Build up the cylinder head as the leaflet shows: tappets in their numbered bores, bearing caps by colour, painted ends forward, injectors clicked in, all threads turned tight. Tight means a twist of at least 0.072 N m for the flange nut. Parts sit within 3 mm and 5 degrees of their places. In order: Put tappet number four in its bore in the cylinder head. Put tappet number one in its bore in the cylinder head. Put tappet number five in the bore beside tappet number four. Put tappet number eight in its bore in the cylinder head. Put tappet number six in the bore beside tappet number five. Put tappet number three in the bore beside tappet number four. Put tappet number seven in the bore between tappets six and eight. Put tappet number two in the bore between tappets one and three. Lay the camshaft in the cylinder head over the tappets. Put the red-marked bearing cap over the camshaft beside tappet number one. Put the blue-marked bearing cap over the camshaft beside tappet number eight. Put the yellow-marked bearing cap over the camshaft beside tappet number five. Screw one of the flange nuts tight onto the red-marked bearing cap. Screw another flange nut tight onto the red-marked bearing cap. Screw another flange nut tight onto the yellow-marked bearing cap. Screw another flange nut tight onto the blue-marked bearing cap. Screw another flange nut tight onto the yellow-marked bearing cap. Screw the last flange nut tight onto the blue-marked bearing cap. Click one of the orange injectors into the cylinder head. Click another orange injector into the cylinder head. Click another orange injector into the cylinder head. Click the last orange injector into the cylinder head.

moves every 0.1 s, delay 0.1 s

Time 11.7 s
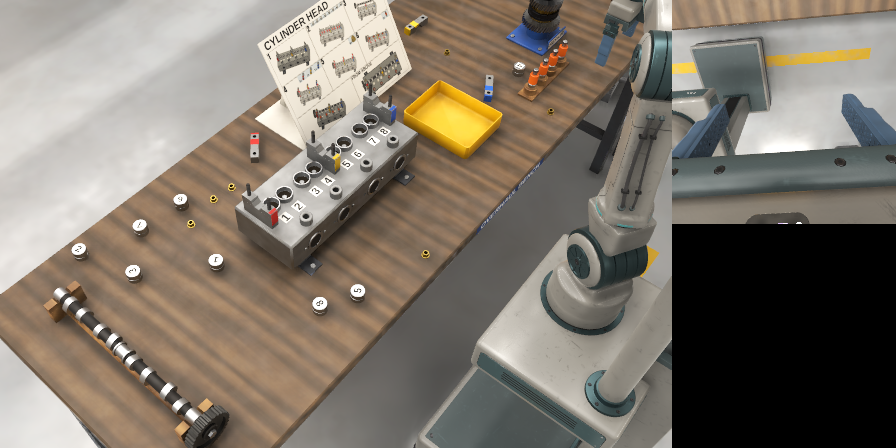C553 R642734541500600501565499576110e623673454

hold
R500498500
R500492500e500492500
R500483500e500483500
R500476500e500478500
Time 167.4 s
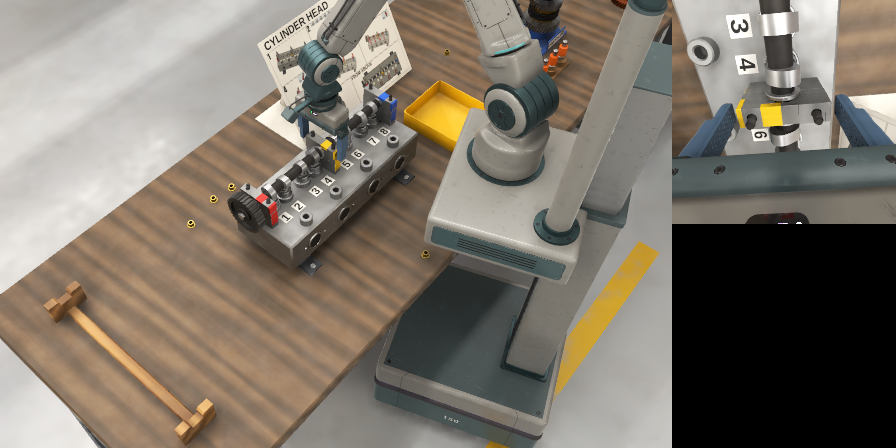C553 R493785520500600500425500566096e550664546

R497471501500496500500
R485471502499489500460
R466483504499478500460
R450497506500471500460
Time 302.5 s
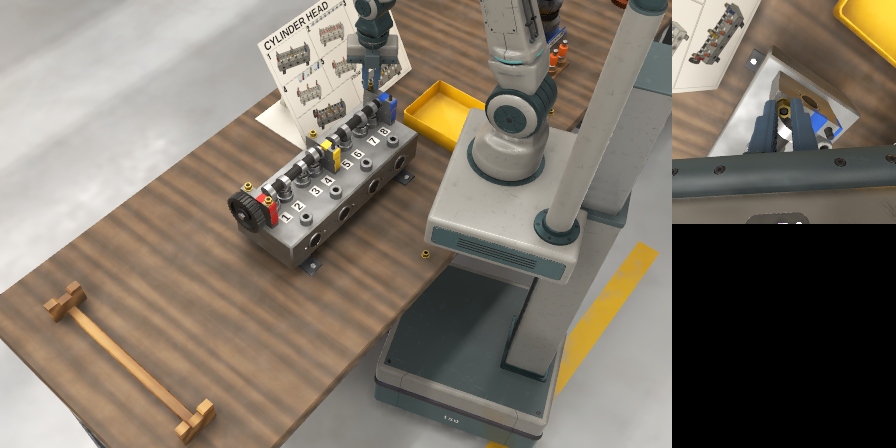C553 R520780563500600500597500475012e562653527

R500500500500557500500
R500500500500557500500
R500500500501557500500
R500500500501558499500e496500494
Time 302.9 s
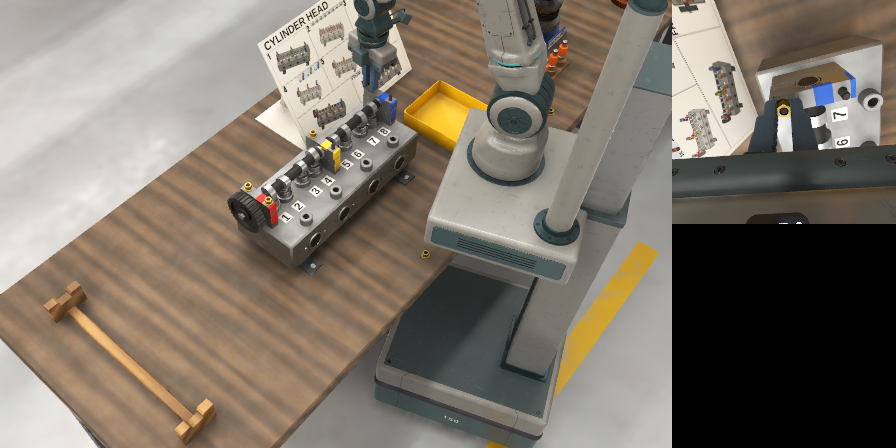C553 R520780563500600500556500417012e560653524

R500500500500557499500
R500500499500555500500
R500500499501547500500
R500500499500536500510
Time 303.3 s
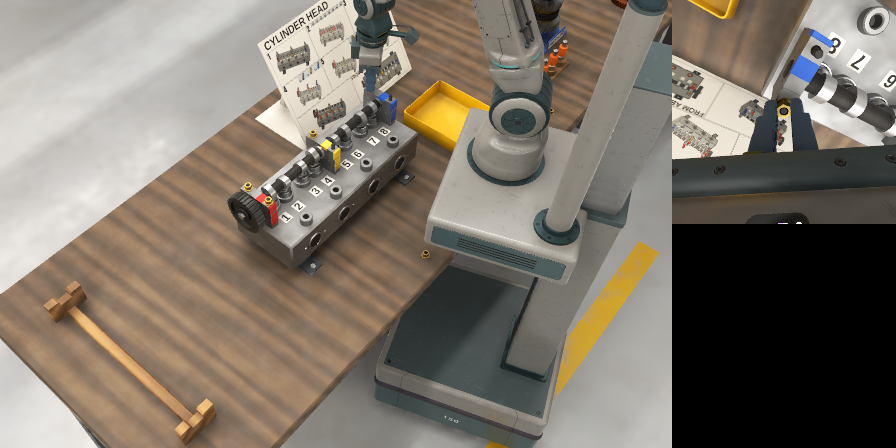C553 R520780564500600500477500403012e558654522

R500500499500520500500
hold
hold
R501500500500497500500
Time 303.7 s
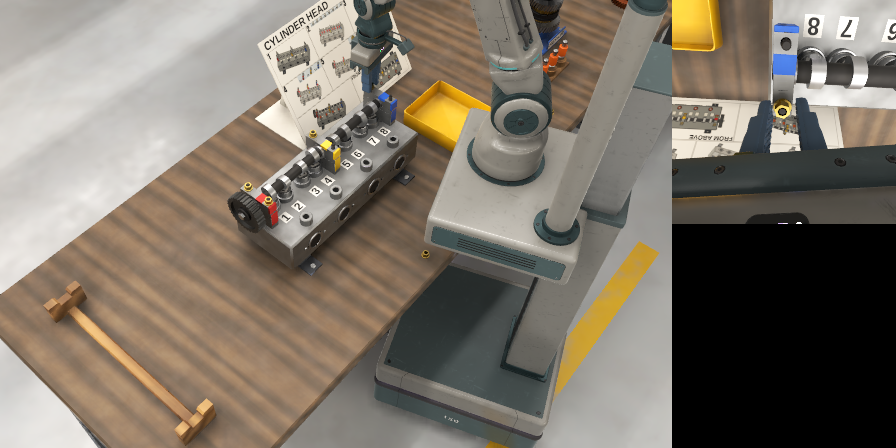C553 R520780563500600500446500416022e557654520

R500500500500487500500
R500500501500474500500
R500500501500459500500
R500500500499449500500
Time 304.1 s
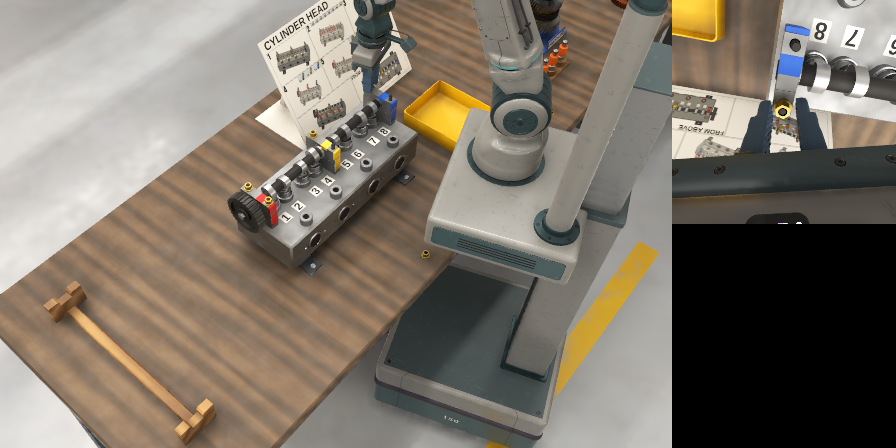C553 R520780563500600500470500405022e558654522

R500500500499444500500
R500499500500443500500
R500499500500443501500
R501500500499443500500
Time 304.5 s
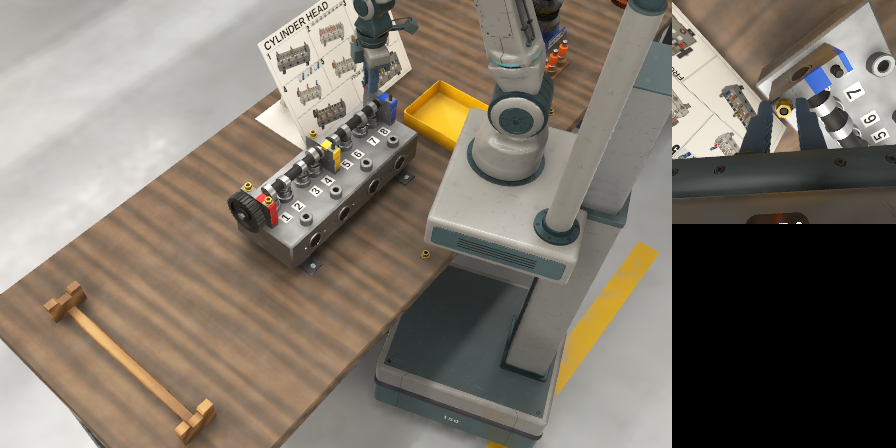C553 R520780563500600500539500408022e560653524

R500500501499443500500
R499500501499443500500
R500500500500443500500
R501500500500443500500
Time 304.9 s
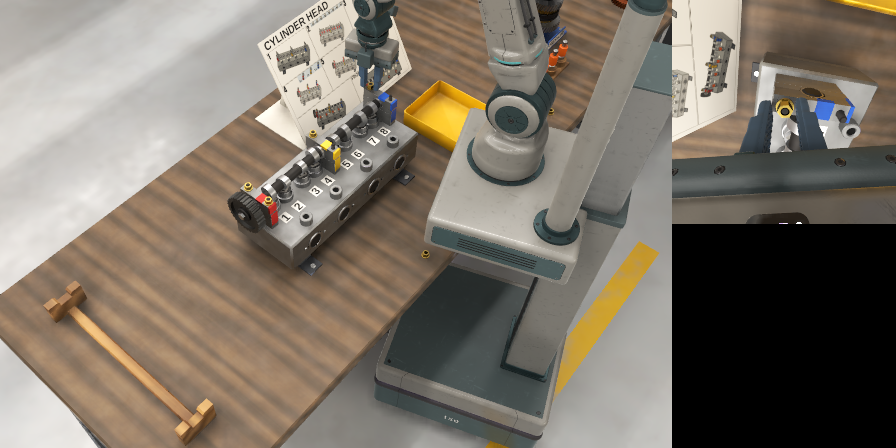C553 R520780564500600500597500476022e563653528

R500500500499443500500
R500500500499443500500
R500500500499443500500
R500500499499443501500
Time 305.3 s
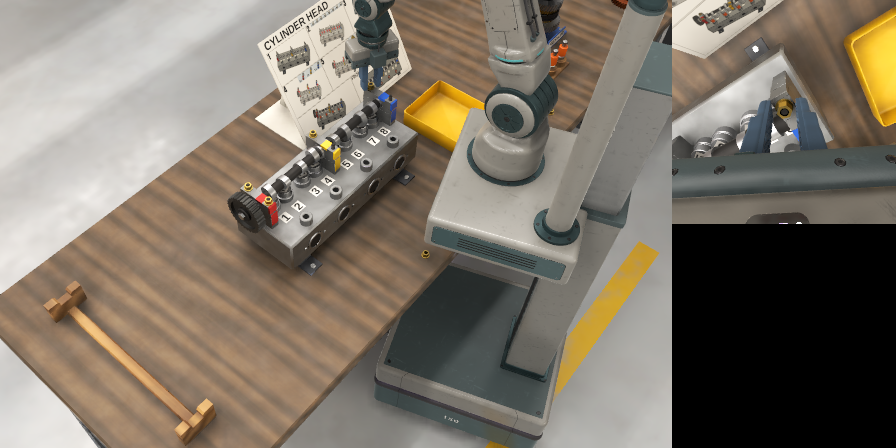C553 R520780564500600500583500556022e565653531

R500500500499443501500
R500500500500443500500
R500500500500442500500
R500500500500443500500
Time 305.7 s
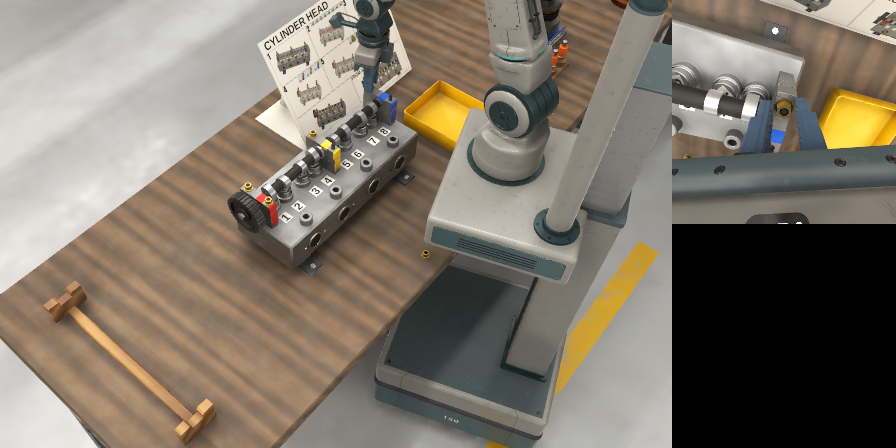C553 R520780563500600500514500599022e567653533

R500500500500443500500e507501511
R500500500499443500500
R500500500499443500500
R500500500500443500500
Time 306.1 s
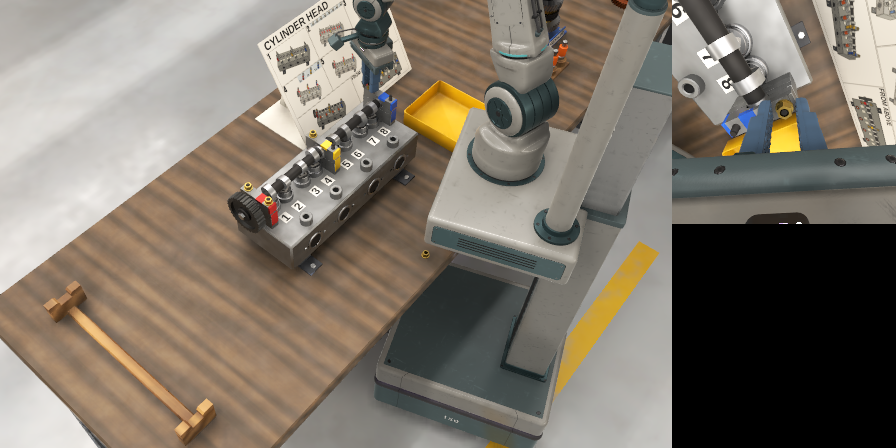C553 R520780563500600500445500583022e570653537

R500500500500443500500
R500500500499443500500
R500500501499443500500
R500500500499443501500
